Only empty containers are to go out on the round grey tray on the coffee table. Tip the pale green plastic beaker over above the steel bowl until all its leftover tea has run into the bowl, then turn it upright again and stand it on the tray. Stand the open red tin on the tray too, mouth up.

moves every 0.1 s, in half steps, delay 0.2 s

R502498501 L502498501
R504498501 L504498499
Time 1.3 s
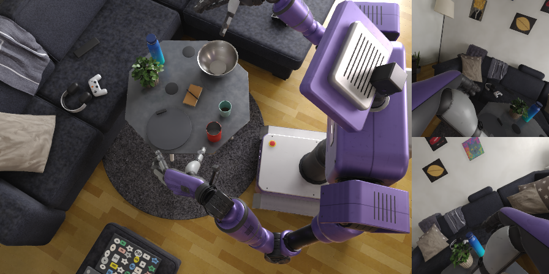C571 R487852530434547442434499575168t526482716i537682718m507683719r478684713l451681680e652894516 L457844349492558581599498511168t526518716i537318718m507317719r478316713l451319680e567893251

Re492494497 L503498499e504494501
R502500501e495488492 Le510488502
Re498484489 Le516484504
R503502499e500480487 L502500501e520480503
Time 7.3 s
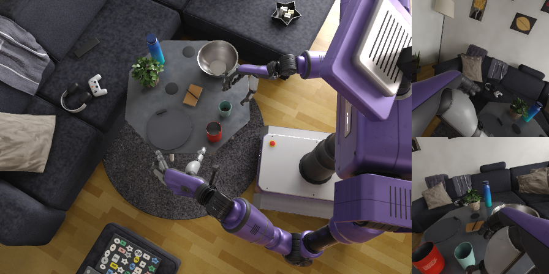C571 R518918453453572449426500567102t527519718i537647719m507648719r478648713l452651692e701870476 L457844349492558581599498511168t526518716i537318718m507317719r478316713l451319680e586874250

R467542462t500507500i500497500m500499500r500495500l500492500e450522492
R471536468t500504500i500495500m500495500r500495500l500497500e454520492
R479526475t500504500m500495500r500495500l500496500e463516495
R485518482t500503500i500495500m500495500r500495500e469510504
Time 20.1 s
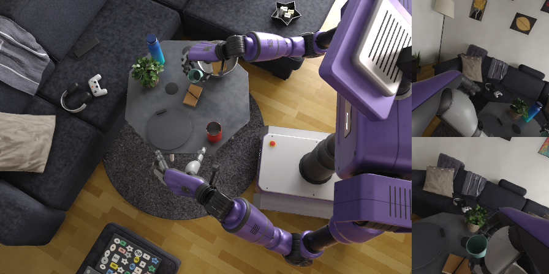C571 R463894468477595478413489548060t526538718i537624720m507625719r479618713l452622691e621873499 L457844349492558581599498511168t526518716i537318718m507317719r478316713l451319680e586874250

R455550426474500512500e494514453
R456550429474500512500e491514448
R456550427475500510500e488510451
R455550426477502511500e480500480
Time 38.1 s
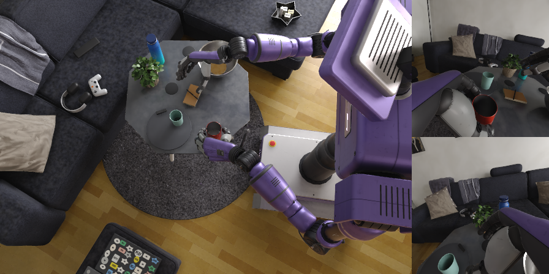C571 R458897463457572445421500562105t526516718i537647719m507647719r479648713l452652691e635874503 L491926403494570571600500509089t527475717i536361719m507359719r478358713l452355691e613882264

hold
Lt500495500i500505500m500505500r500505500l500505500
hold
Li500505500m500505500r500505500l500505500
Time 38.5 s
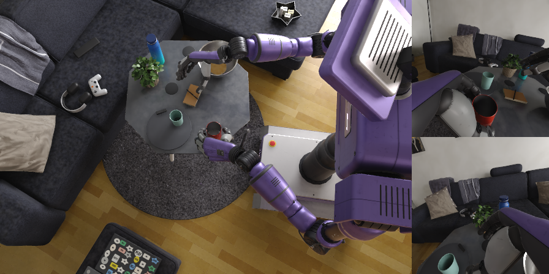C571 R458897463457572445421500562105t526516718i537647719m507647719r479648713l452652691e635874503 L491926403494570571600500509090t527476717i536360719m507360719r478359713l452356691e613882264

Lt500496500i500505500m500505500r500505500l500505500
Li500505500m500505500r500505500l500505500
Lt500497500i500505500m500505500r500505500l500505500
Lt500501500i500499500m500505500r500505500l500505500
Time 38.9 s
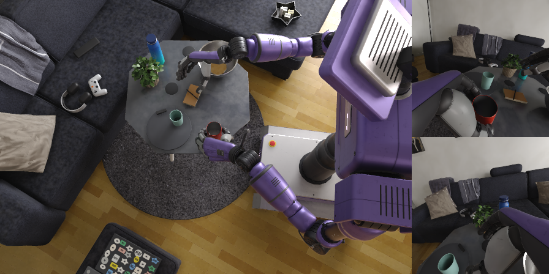C571 R458897463457572445421500562105t526516718i537647719m507647719r479648713l452652691e635874503 L491926403494570571600500509078t527471718i536366720m507367719r479366713l452363691e613882264

Li500499500m500501500r500505500l500505500
Lt500494499i500504499
Lt500486499i500508499m500502499
Lt501482498i500510499m500504499
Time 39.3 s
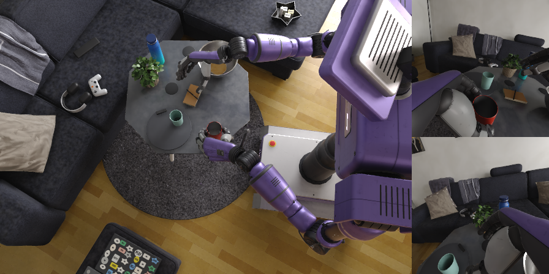C571 R458897463457572445421500562105t526516718i537647719m507647719r479648713l452652691e635874503 L491926404494570571600500509078t527472717i536367719m507369720r479372713l452369691e613882264

hold
Lt501483498i500511499m500506499r500502500l500502500
hold
hold
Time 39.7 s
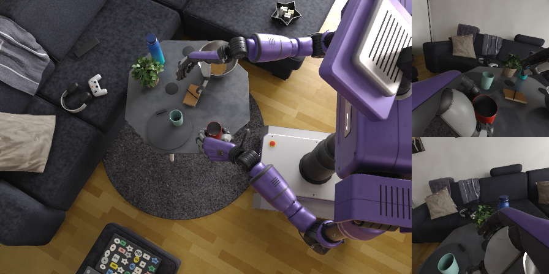C571 R458897463457572445421500562105t526516718i537647719m507647719r479648713l452652691e635874503 L491926403494570571600500509075t527469717i537367720m507369719r479373713l452370691e614882264

hold
hold
hold
L502492501
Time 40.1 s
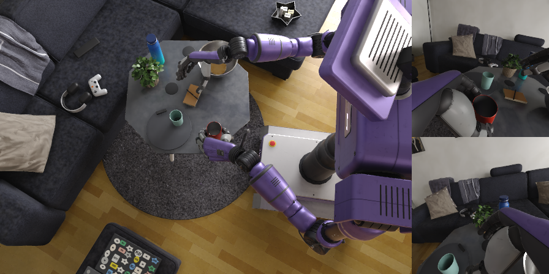C571 R458897463457572445421500562105t526516718i537647719m507647719r479648713l452652691e635874503 L491926403494570571600500509075t527469718i537367720m507369720r479374713l452371691e613882264

L499482502
L495464502
L491450501e457492489
L485444499e446490485
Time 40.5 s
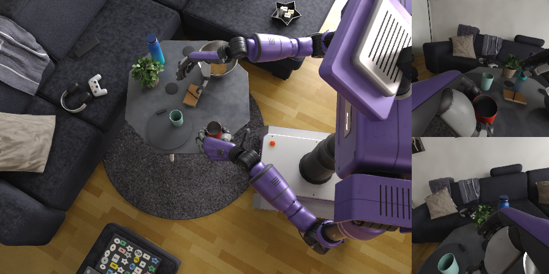C571 R458897463457572445421500562105t526516718i537647719m507647719r479648713l452652691e635874503 L491923404493570571600500509075t526469718i537368720m507369720r479375713l452371691e613882264

L481448499e450492492
L485464501
L489476502
hold
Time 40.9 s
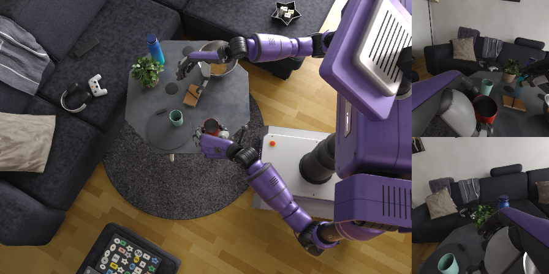C571 R458897463457572445421500562105t526516718i537647719m507647719r479648713l452652691e635874503 L487913404493570571600500510075t526469718i537368720m507369720r479375713l452371691e606881262

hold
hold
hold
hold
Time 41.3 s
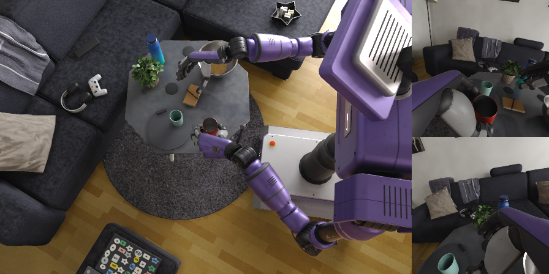C571 R458897463457572445421500562105t526516718i537647719m507647719r479648713l452652691e635874503 L486912404494570571600500509075t526469718i537368720m507369720r479375713l452371691e604881262

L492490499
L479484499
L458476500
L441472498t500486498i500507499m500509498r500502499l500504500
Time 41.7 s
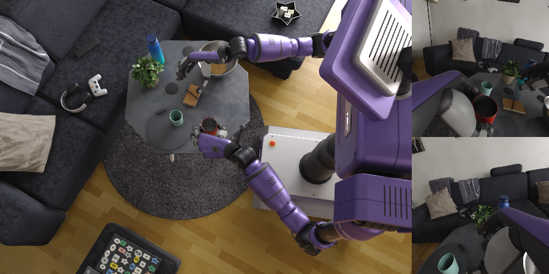C571 R458897463457572445421500562105t526516718i537647719m507647719r479648713l452652691e635874503 L484910404493570571600500509064t527463717i537375719m507370720r478373713l452371691e603880262

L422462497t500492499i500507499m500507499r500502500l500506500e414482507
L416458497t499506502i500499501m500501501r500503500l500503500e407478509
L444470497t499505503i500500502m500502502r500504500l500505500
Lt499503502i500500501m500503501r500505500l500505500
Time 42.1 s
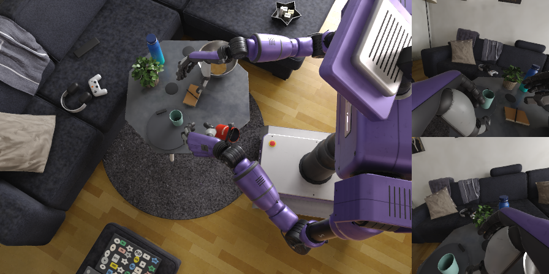C571 R458897463457572445421500562105t526516718i537647719m507647719r479648713l452652691e635874503 L468903404494570571600499508043t527450716i537382718m507379718r479376713l452376691e587877264

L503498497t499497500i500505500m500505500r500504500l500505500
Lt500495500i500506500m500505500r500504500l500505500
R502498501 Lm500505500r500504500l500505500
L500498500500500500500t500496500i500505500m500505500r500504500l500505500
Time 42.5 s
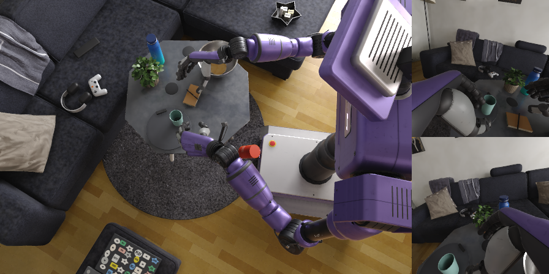C571 R458897463457572445421500562105t526516718i537647719m507647719r479648713l452652691e635874503 L466902403494570571600500509042t526452718i537385719m507383719r479382712l452382691e585876264

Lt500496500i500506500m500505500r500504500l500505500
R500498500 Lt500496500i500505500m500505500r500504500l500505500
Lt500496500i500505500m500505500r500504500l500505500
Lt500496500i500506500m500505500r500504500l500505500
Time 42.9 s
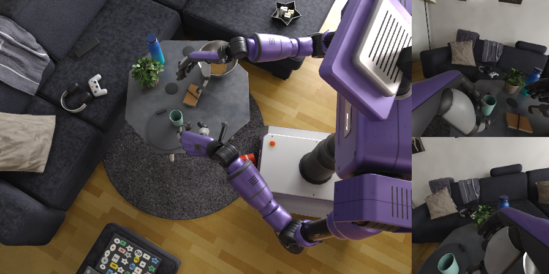C571 R458897463457572445421500562105t526516718i537647719m507647719r479648713l452652691e635874503 L465901403494570571600500508030t527447718i537392720m507390719r479387712l451389691e584876264

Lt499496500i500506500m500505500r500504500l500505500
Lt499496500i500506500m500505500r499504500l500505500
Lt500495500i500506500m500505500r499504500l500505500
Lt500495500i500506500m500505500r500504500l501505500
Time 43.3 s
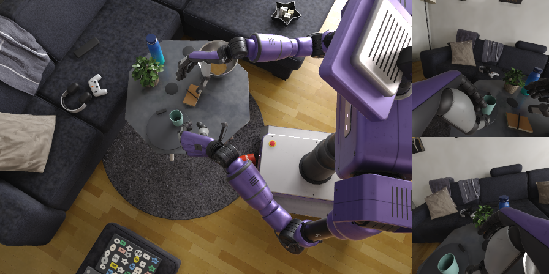C571 R458897463457572445421500562105t526516718i537647719m507647719r479648713l452652691e635874503 L466902403494570571600500509018t526442718i537399720m507397719r478392713l451396691e585876264

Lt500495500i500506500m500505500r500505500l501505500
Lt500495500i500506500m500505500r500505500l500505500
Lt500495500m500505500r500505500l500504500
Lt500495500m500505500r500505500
